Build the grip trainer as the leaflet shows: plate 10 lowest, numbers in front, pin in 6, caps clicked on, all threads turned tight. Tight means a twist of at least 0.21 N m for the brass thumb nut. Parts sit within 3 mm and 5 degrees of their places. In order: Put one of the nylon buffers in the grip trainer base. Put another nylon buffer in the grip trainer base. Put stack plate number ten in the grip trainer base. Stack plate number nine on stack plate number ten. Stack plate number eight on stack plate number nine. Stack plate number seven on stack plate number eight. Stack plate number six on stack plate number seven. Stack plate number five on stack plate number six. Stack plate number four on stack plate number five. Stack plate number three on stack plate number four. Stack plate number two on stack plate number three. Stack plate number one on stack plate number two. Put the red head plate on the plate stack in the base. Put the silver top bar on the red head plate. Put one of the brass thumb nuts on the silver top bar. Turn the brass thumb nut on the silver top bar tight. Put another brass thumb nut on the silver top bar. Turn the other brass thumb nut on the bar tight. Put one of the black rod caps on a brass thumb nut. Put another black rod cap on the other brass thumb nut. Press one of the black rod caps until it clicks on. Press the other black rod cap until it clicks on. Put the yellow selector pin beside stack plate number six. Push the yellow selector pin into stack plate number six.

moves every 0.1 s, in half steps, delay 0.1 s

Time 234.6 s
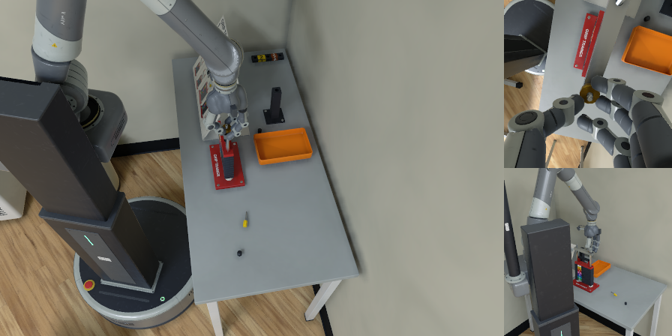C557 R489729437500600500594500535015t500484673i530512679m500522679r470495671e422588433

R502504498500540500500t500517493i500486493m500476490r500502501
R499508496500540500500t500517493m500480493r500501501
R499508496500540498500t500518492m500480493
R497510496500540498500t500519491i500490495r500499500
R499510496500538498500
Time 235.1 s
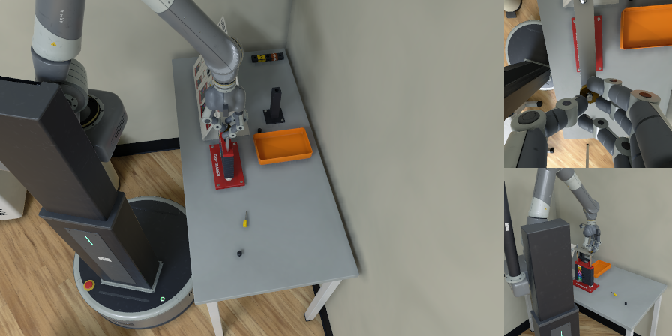C557 R489728438499600500600501501010t500488672i530505675m500521679r470496672e421588435

R501510496500526498500t500520490m500479492r500498499
hold
hold
R501512496500516500500
R501512496500530500500
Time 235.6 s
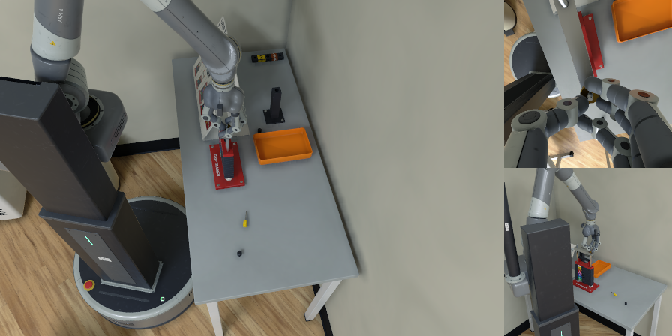C557 R488728438500600500599500487010t500489671i530503675m500522679r470494672e420588435

R501512496500534498500
R501512494500534498500
R501512494500534498500
R501510494500530500500
R503510493500520500500
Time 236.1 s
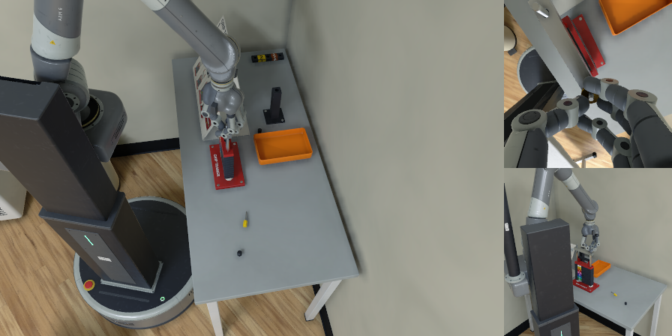C557 R487728438499600500592500461010t500490671i530501674m500523679r470494672e419588437

hold
R503512493500506498500
hold
hold
Rt500517492m500478493
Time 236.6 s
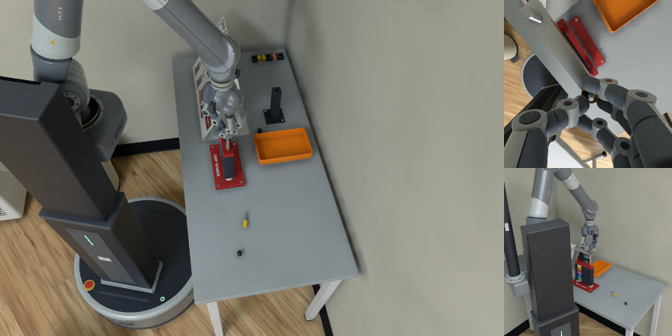C557 R487728438499600500590501457010t500490671i530501674m500523679r470494672e419588437

Rt500509496i500503500m500484495r500508503
Rt500494502i500514502m500495497r500522505
Rt500482505i500519503m500503499r500529506
Rt500480505i500520504m500504499r500525504
R501510494t500478506i500524506m500505500
Rt500477506i500520503m500503500
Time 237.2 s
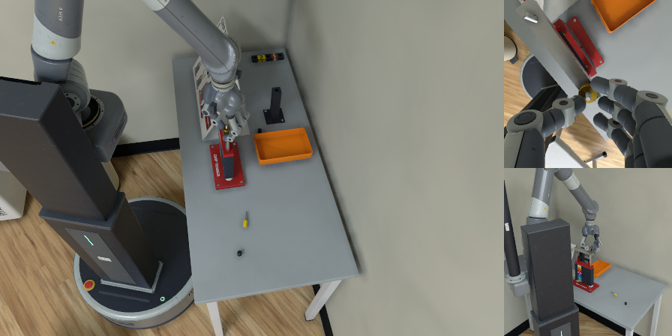C557 R488729437500600500590500456027t500476674i530519677m500527678r470524678e420588437

Rt500488503i500509501m500501500r500503500
R500500502t500499500i500502500
R506496509t500505499
R510492518
R507494515
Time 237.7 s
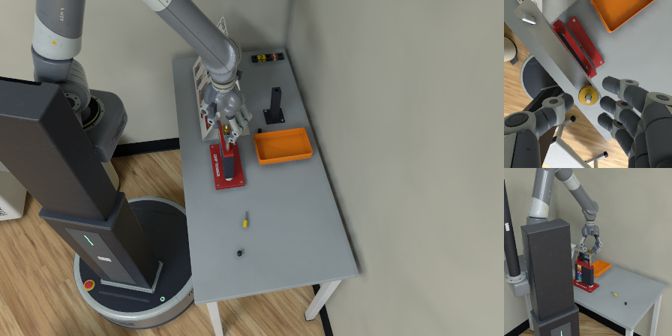C557 R489729439500600500589500455036t500469676i530528678m500528678r470527678e420588438

hold
hold
R500498500502486500500
R500496500500466500500
R500498500500440500500
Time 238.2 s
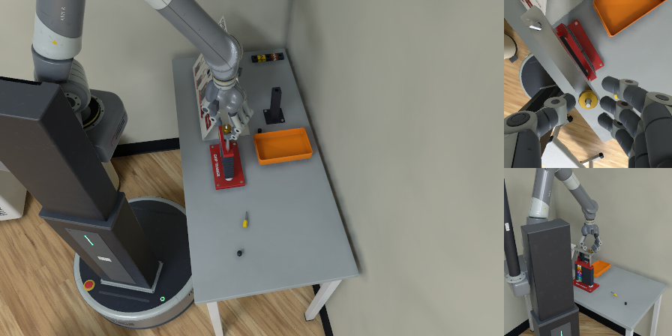C557 R489728440500600500594500467034t500470676i530528678m500528678r470527678e420588437

R500500500500420500500
R500500500500412500500
R500500500500410500500
R500500500500410500500
R500500500500414500500
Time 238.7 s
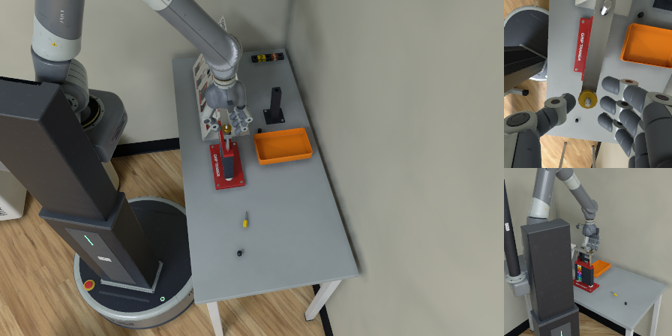C557 R489728440500600500588500547034t500470676i530527678m500528678r470527678e420588434

R500504500500432500500t500504499i500498500m500498500r500498500
R500506500500456500500t500501500i500499500m500499500r500501500
R500504500500480500500t500505498i500497499m500497499r500498499
R500502500500494500500t500500501i500499500m500499500r500499500
Rr500499500
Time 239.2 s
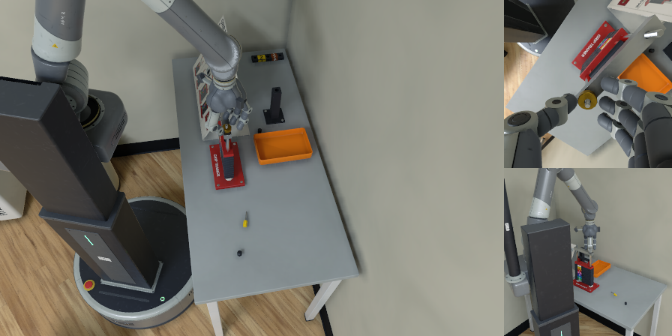C557 R489729440500600500565500576029t500473675i530525678m500526678r470526677e421588433

Rt500499501i500501501
R502500498
R509502492
R516504487
R512504489
hold
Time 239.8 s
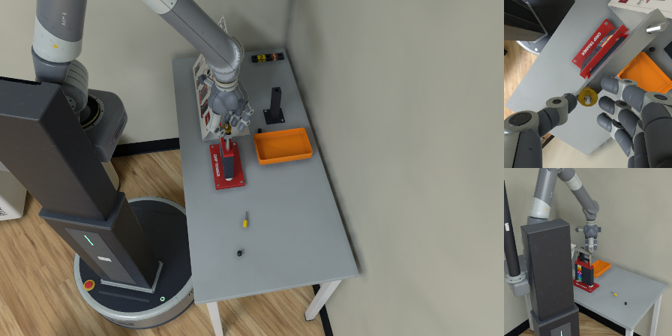C557 R491730438500600500565500576031t500472676i530526678m500526678r470526678e423589433

hold
Rt500505500i500495500m500496500r500497501
Ri500494500m500495500r500496501
Rt500505500i500494500r500495500
Rt500505500i500494500m500495500r500494500
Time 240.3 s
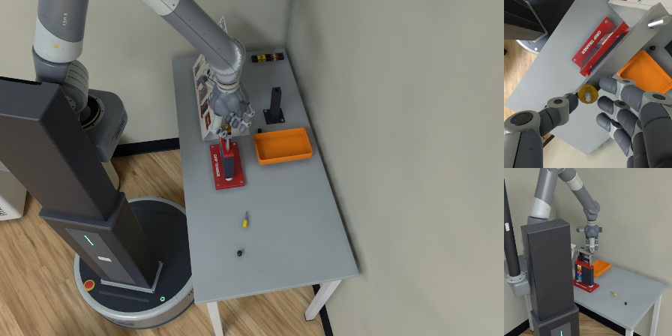C557 R491730438500600500565500576024t500475676i530522678m500522678r470523679e423589433

Rt500501500i500494500m500495500r500494500
Ri500494500m500500499r500494500
Ri500494500m500501500r500494500
Ri500494500r500494500
Rt500500499i500499499r500494499
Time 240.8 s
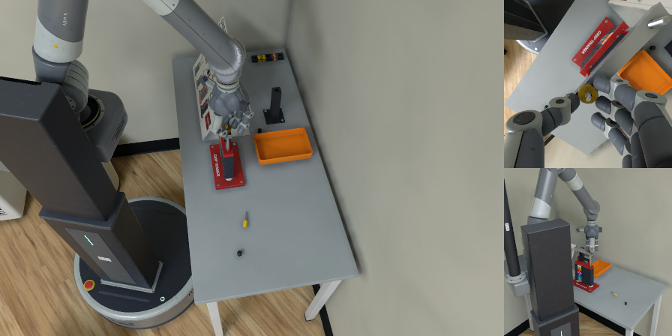C557 R491729438500600500565500576022t500476677i530515679m500521678r470515678e423589433

Rr500494500
Rt500502500i500497499m500499500r500498500
Rt500513496i500491497m500493498r500495498
Rt500524491i500485495m500488496r500490495
Rt500527487i500483493m500486494r500489494
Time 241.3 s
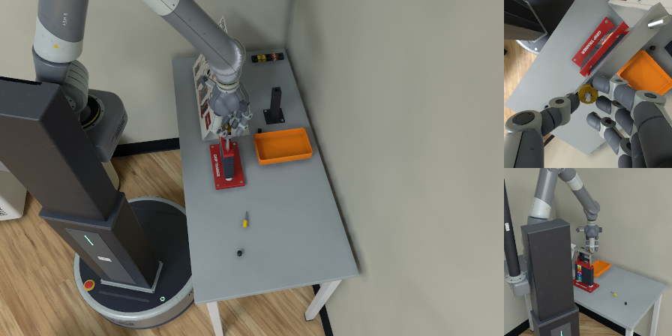C557 R491730438500600500565500576020t500478676i530514678m500520678r470508677e423589433

R500500500500504500500t500521491i500486495m500489496r500494497
R500500500500516500500t500522490i500484494m500487495r500497499
R500500500500530500500t500524488i500482493m500485494r500498499
R500500498500536500500t500527486i500481492m500483493r500496498
R498500498500536500500
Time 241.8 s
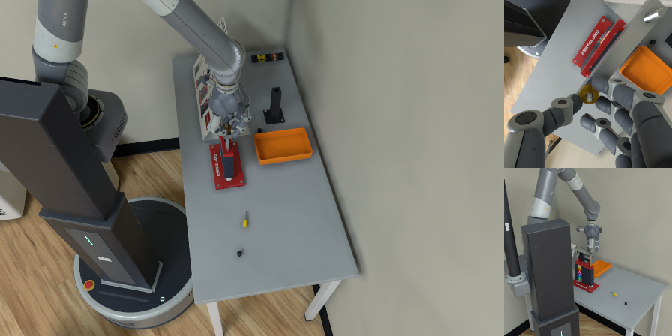C557 R491730438500600500576500565017t500480675i530513678m500520678r470499673e423589433

R498500498500538500500t500526487r500498499
R498500500500540500500t500525488m500482493
R500500500500540500500
R500500500500540500500e498500498
R502502498500540498500t500523490m500478492
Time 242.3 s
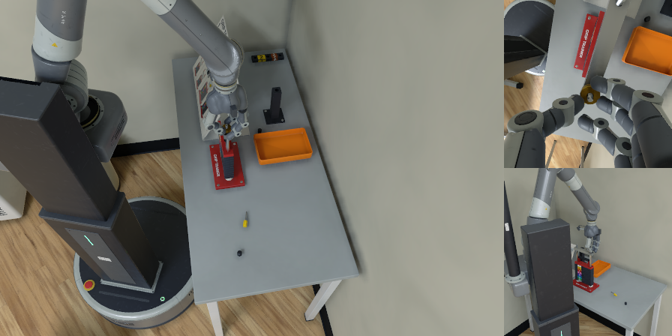C557 R489729437499600500594501535016t500483673i530511678m500523678r470496672e422589434

R502504498500538498500t500519492i500485493r500501501
R499506496500538500500i500489495m500483494
R499508496500540500500t500516493
R499510496500540498500
R499510496500538498500t500518492i500491496m500483494r500499500
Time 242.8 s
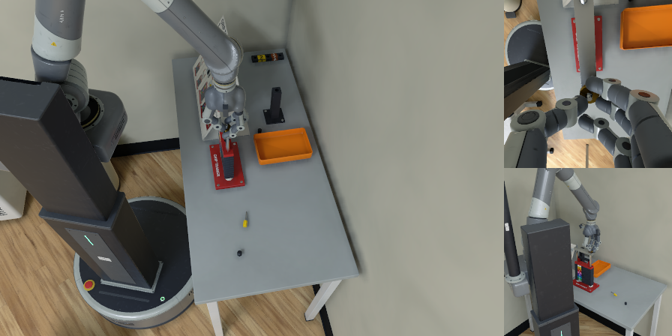C557 R489728438499600500600501501010t500488671i530504675m500521678r470497672e420588435

R501510496500524500500
R503510495500510500500t500518491r500499499
hold
hold
R501512496500516498500
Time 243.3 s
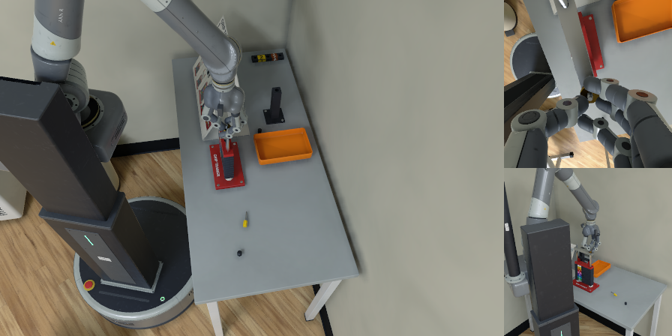C557 R488728438499600500599501488009t500489671i530502675m500521678r470496671e420588435

R501512496500530498500
R499510496500534500500
R501512496500534500500
R501512494500532500500
R501510494500530498500
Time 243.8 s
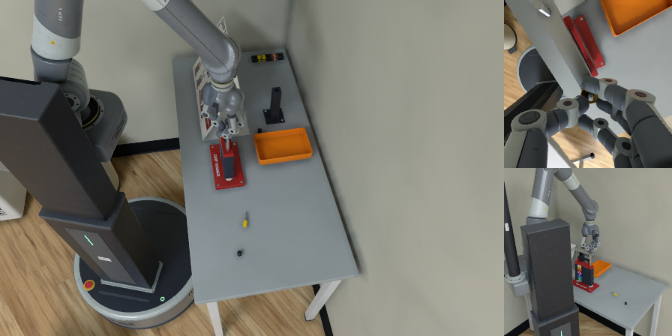C557 R487728438499600500593501463010t500490671i530500675m500522678r470496671e420588437

R501510494500520498500
R503510493
R503510493500506500500
hold
hold
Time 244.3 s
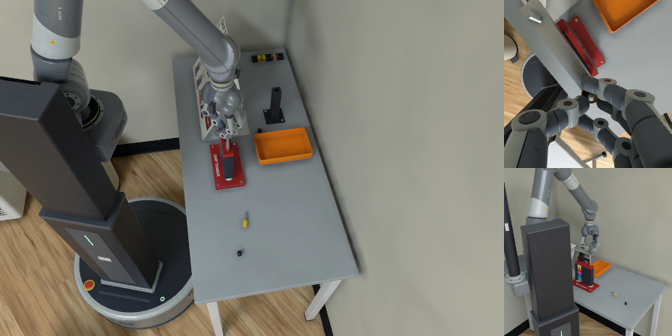C557 R487728438499600500590500456010t500490671i530499674m500523678r470496671e419588437

hold
Rt500509496i500504499m500486495r500507502
Rt500493502i500517502m500496498r500521505
Rt500483505i500527504m500504500r500523505
Rt500480505i500527505m500505500r500523504
Rt500478506i500528506m500506501r500515503
R498510498t500480505i500511502m500503500
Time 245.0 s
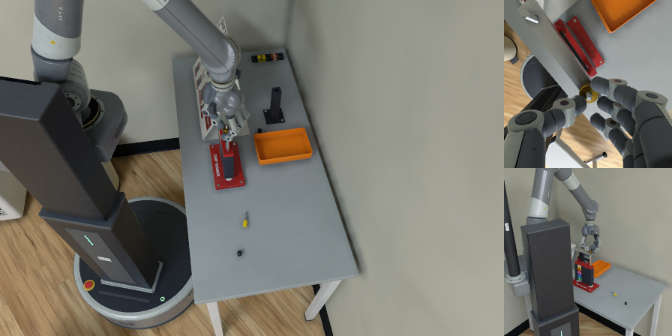C557 R488729437500600500590500455025t500478674i530522677m500526678r470521677e420588437

Rt500492502i500502501r500504501
R500498502t500501500i500498500
R504494509t500505499
R510492518
R507496515i500499500
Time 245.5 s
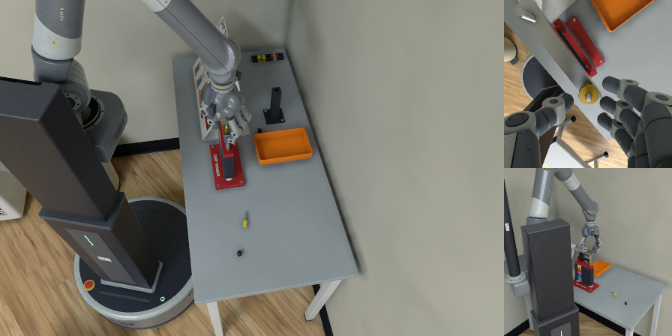C557 R488729439500600500589500455035t500469676i530528678m500527678r470527678e420588438

R503498505
hold
hold
R500500500500486500500
R500498500500468500500
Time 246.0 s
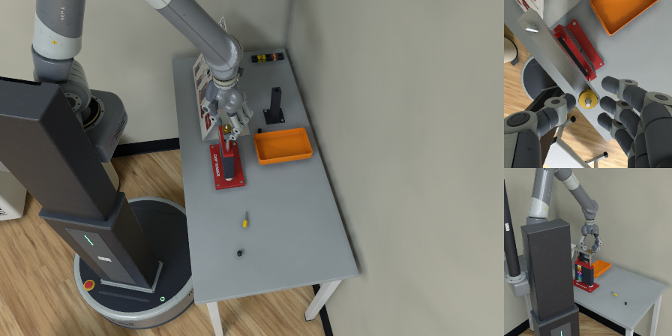C557 R489728440500600500590500456034t500470676i530527678m500527678r470527678e420588438

R500498500500452500500
R500500500500444500500t500504500i500495500m500497501r500495500
R500504500500450500500t500505500i500494500m500496501r500494500
R500506500500462500500t500505500i500494500m500496500
R498504500500478500500t500501500i500499500m500499500r500499500
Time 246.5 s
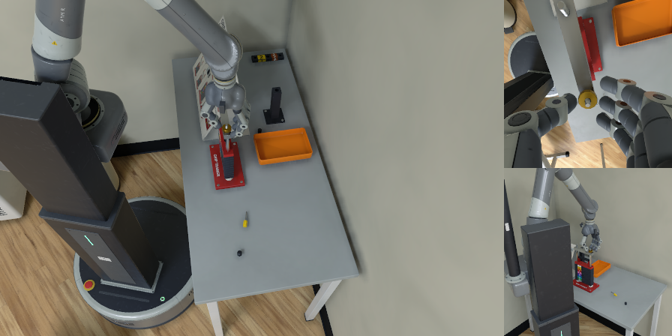C557 R489728440500600500600500499028t500474676i530523678m500525678r470522678e421588436

Rt500503499i500498499m500498499r500498499
Rt500505498i500497499m500496499r500497499
Rt500507498i500496499m500495499r500496499
R500500500500508500500i500497499
R500500500500544500500i500498499m500494498
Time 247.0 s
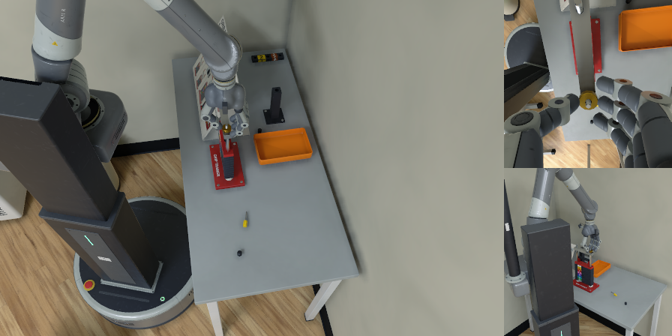C557 R489729440500600500600500505025t500476675i530519678m500524678r470519677e420588436

R502500500500584500500t500506498i500498499r500498499
R502502500500602500500
R500502500500604500500t500504499m500495499r500499500
R500502500500604500500t500502500i500501501r500501501e500502510
R500502500500604500500
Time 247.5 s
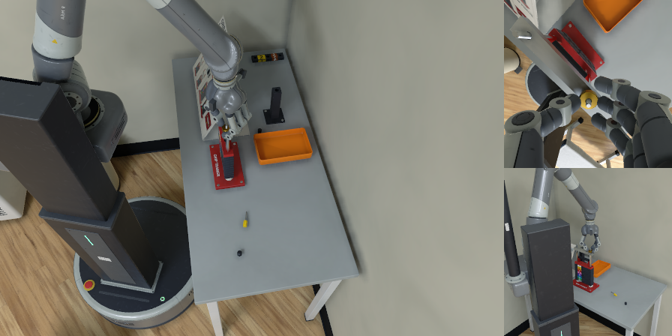C557 R489728440500600500571500430023t500478675i530517677m500524678r470517677e420589440

R500502500500606500500
R502504500500606500500t500502500m500497500
R502504500498604500500t500501500m500499500
R500502500498596500500t500499500m500501500
R500502500500560498500t500498500i500502500m500502500r500502500
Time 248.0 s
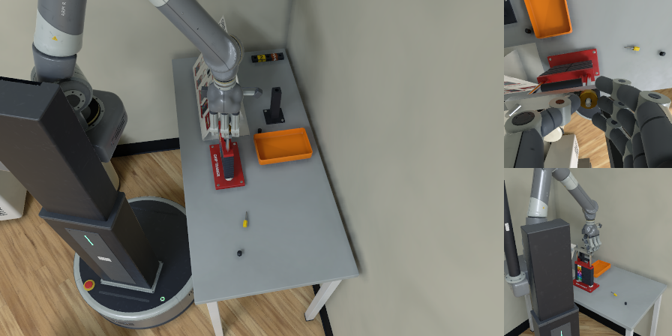C557 R489729440499600500480500402024t500477675i530518678m500524678r470518678e420589445

R500502500500522498500t500497500i500504500m500503500r500504500
Rt500496500i500505500m500504500r500505500
Rt500494500i500507500r500508500
Rt500496500i500506500m500501499
R500498498500488500500r500505500
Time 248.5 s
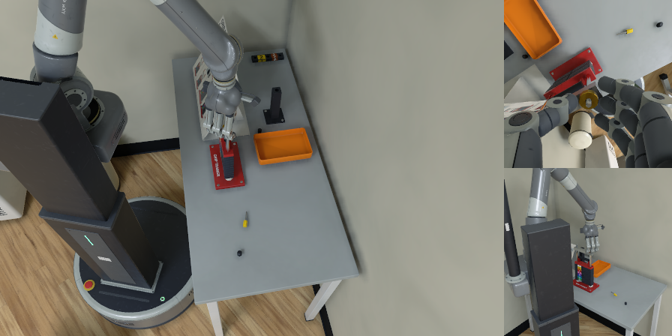C557 R489729440500600500462500407034t500471676i530524678m500529678r470524678e419590446

R500494498500472500500
R500494500500444500500i500501500
R500498502500412500500
R500500500500398500500
R500500500500398500500
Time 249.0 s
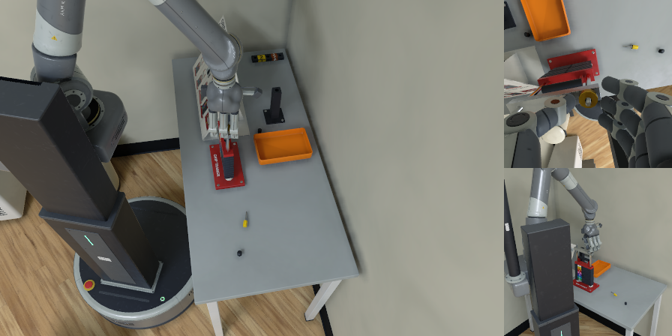C557 R489728440500600500515500401035t500470676i530527678m500528678r470528678e419589442

R500500500500398500500
R500500500500398500500
R500500500500400500500
R500500500500400502500
R500500498500398500500
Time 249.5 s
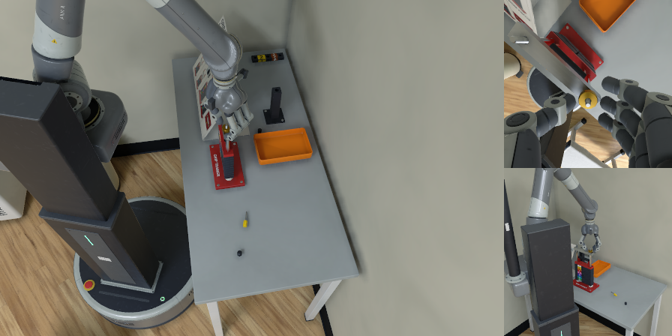C557 R489728440500600500590500457035t500470676i530527678m500528678r470528678e420588438

R500500500500398500500
R498500500500398500500
R498500500500400500500
R500500500500400500500
R500500500500398500500e504500481
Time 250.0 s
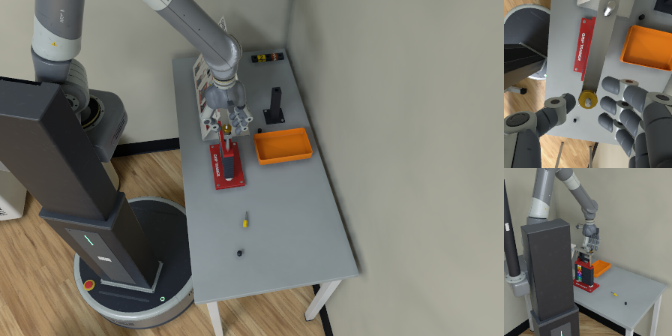C557 R489728440500600500586500551035t500470676i530527678m500528678r470528678e420588434

R500500500500398500500
R500500500500398500500
R500498500500398500500
R500498500500400500500
R500500498500400500500
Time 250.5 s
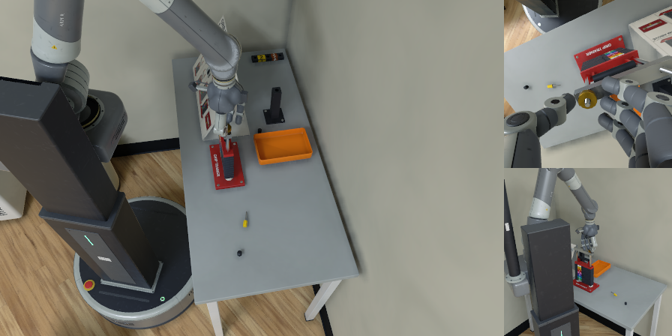C557 R489728440500600500505500600035t500470676i530527678m500528678r470528678e421588430

R500500500500398500500
R500500500500398500500
R500500500500398500500
R500500500500400500500t500501500i500499500r500499500
R500502500500420500500t500504500i500496500m500496500r500496500
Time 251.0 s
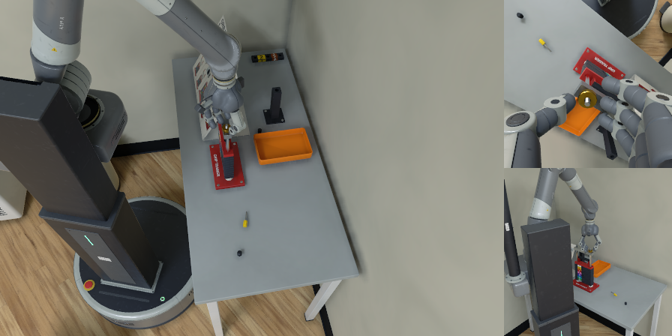C557 R489728440500600500420500559035t500470676i530527678m500528678r470528678e421588427

R500506500500446500500
R500506500500472500500t500504500i500496500r500496500
R500502500500490500500t500504500i500496500m500496500r500496500
R500500500t500501500
Ri500501500m500501500r500501500
